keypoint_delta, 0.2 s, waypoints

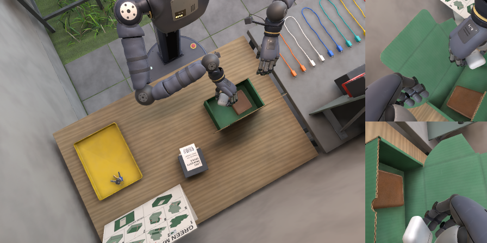R 191 1038 266, -11 87 -48, 96 -2 -27, 41, tips 15 18 124, 21 74 126, 4 74 125, -12 67 121, -27 70 109. L 335 951 405, 0 98 -18, 3 18 98, 68, tips 15 -5 124, 21 -88 125, 4 -88 125, -12 -88 122, -28 -89 109. Base. Camera 1174, 0 99 15, 100 0 0

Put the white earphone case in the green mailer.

R520537468515500496486501504t499517497i500489498m500494498r500500500l499500500 L501500500499500496499501505t500500500i500500500m500500500r500501500l500500500 B500500500
